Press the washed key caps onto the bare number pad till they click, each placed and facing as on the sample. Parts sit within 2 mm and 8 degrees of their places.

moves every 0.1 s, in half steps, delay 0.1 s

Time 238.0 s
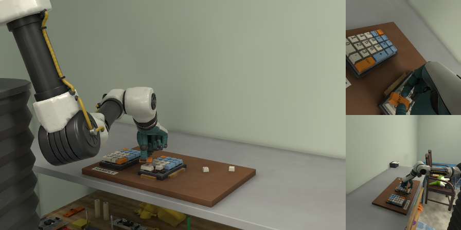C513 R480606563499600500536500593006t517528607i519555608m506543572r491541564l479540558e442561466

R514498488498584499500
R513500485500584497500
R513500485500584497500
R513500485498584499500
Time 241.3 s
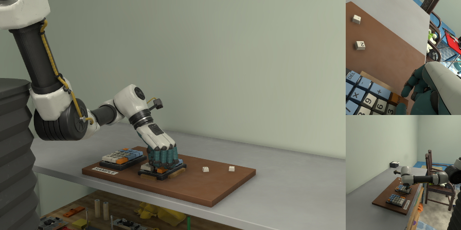C513 R490610554500600500578499438005t517529607i519555607m506543572r491541564l479540558e435558497

hold
hold
Rt500498500i500502500
Rt499495501i499505500
Rt499492501i498513500m500500501
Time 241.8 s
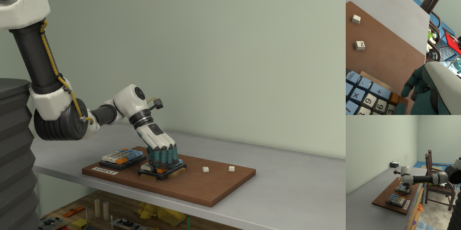C513 R490610554500600500578499438006t517528607i519555607m506543572r491541564l479540558e435558497

Rr500500501l500500501
Rt500495499m500500502
hold
R497496500r499500501
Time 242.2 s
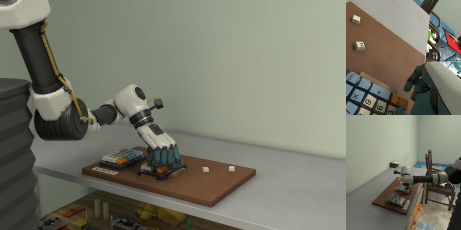C513 R491610554500600500578500438019t517521607i517567607m506543573r491541565l479540559e435558497

R497494500t500504500
R497490500t500506499
R498488499t500505500
R498490499
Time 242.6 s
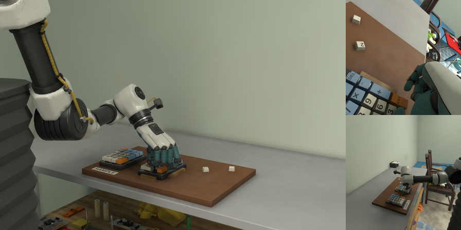C513 R490609554500600500578499438016t517525606i517568607m506543574r490541566l479540559e434558497

hold
hold
R506496495498500496500
R513498492495500494500
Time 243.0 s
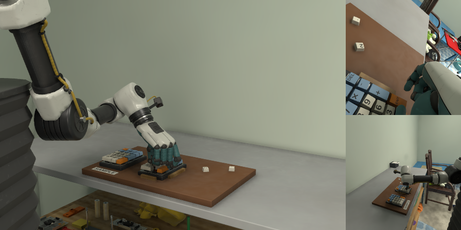C513 R491609553501600499578499438015t517526606i517568607m506543574r490541566l479540559e435558497

R513500492493500493500
R508502496
R502506497
R500512497
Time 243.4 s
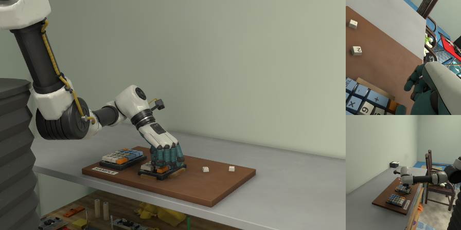C513 R493610552504600496578494438015t517526606i517568607m506543574r490541566l479540559e435558498

R498516499
R498518499t501501500
R500516497498502499500
Rt502501502
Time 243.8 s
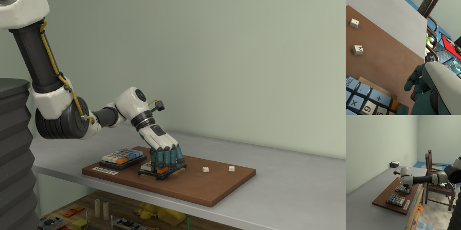C513 R493611553504600497578495438013t515527603i517568607m506543574r490541566l479540559e436558498

hold
Rt503499503
hold
R500506493t504498504
R500494493
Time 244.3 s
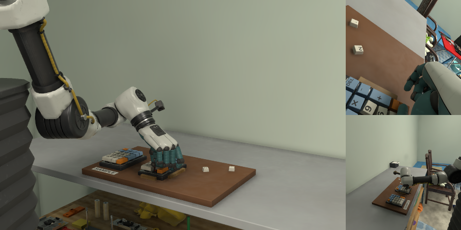C513 R493611553505600497578495438013t516528604i517568607m506543574r490541566l479540559e435558498

R502482494t504498505
R501472496500502500500t503498504
R497466491502504501500t500500501
R494466484503506502500t498501498
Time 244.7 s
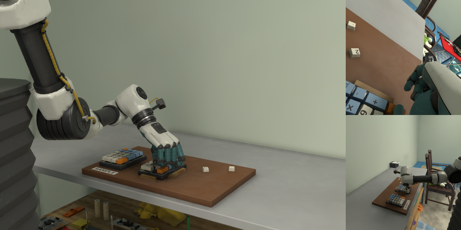C513 R494607552504600497577495437015t520525609i517568607m506543574r490541566l479540559e436558497

R494468477504508505500
R498472474504510505500
R500478478504508505500t499500499
R500482486503506502500
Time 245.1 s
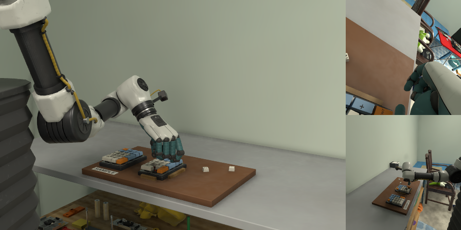C513 R493602548501600499574499433014t518526607i517568607m506543574r490541566l479540559e438559493

hold
R497494498
hold
hold
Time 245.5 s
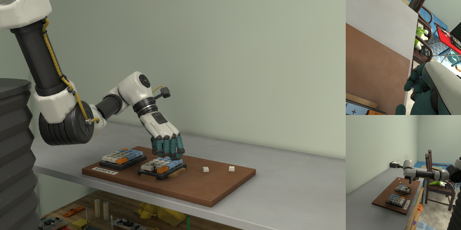C513 R493600546500600500573500431014t517526606i517568607m506543574r490541566l479540559e438559492

R498496499
hold
B499498502
B497496505
B495492509
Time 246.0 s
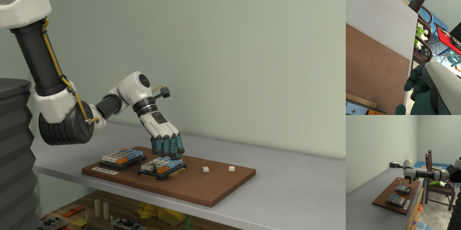C513 R493600547500600500573500432014t517526606i517568607m506543574r490541566l479540559e439559492

B493489513
B491485516
B489482520
B487479523
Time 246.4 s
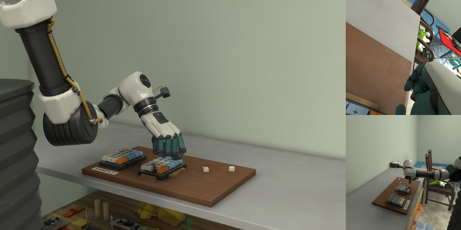C513 R495600547500600500576500435014t517526606i517568607m506543574r490541566l479540559e444559490

B486476527
B484473530
B483471532
B481468535
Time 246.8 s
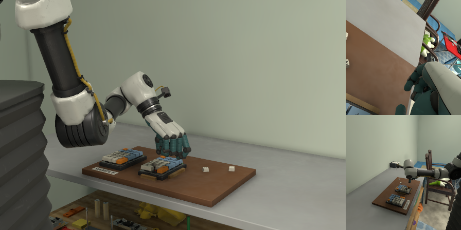C513 R498600548500600500581500441014t517526606i517568607m506543574r490541566l479540559e452559487

B480466538
B479465540
B478463542
B477460544
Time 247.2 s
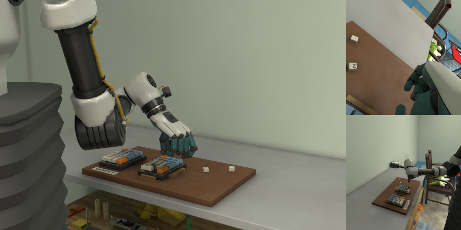C513 R501600549500600500587500451014t517526606i517568607m506543574r490541566l479540559e463559484

B477459545
B476458546
B476458546
B476457547
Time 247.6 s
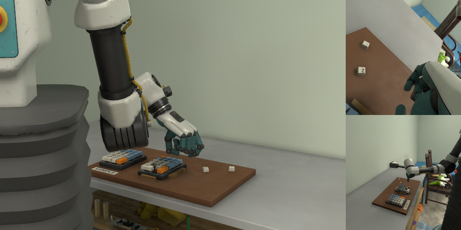C513 R506600552500600500593500463014t517526606i517568607m506543574r490541566l479540559e477559482

B476457548
B476458547
B476458547
B476459546
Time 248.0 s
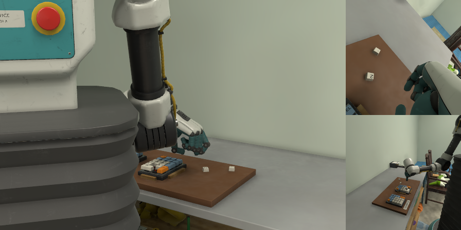C513 R510600556500600500597500476014t517526606i517568607m506543574r490541566l479540559e491559482

B477460544
B477461543
B478462542
B479464540
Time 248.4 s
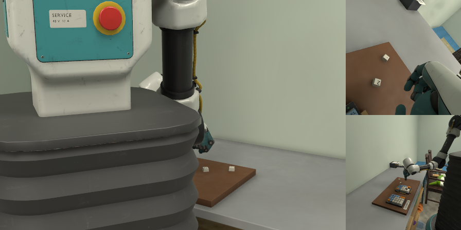C513 R513600559500600500599500489014t517526606i517568607m506543574r490541566l479540559e504559483

B480466538
B482469535
B483471532
B484474529
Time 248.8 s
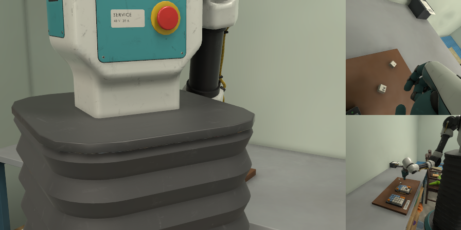C513 R516600563500600500600500500014t517526606i517568607m506543574r490541566l479540559e514559486

B486477526
B488479523
B489482520
B491485517
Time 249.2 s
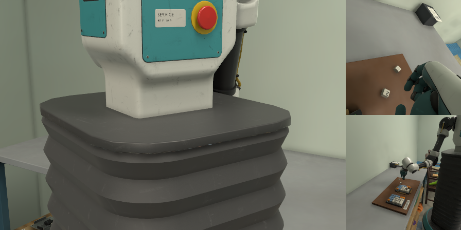C513 R517600565500600500600500508014t517526606i517568607m506543574r490541566l479540559e521559488

B493489513
B495492509
B498496505
hold
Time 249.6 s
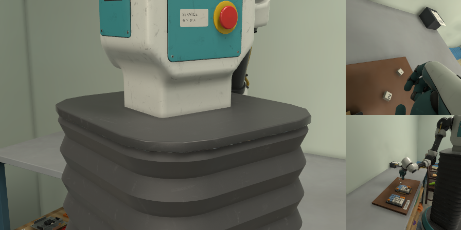C513 R518600566500600500599500512014t517526606i517568607m506543574r490541566l479540559e524559490

hold
hold
hold
hold
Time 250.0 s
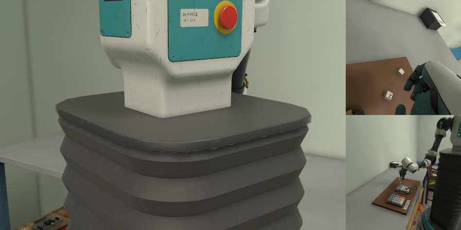C513 R517600566500600500599500512014t517526606i517568607m506543574r490541566l479540559e524559490

R501500498
R503504500500498500500
R507510500
R510516502500496500500
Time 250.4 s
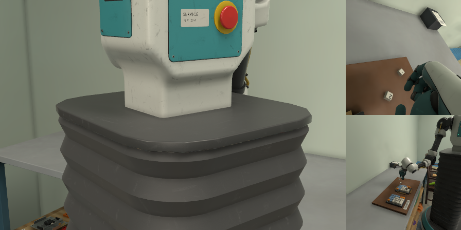C513 R518601567500600500599500512014t517526606i517568607m506543574r490541566l479540559e524559490

R512524504500496500500
R512532504500496500500
R513538502500496500500
R513542502500496500500
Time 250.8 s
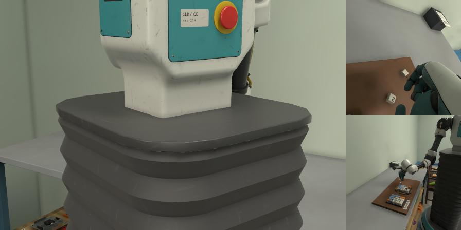C513 R520607568500600500599500515014t517526606i517568607m506543574r490541566l479540559e526560489

R509534501
R504524501
R503510500
hold
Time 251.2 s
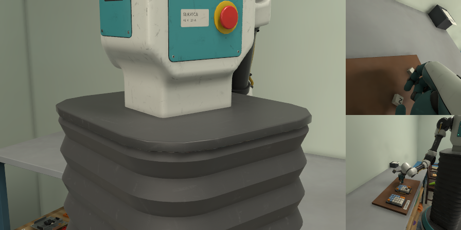C513 R522614568500600500599500516014t517526606i517568607m506543574r490541566l479540559e527560489

hold
hold
R498496499500498500500
hold
R500500497t500505500i500495500
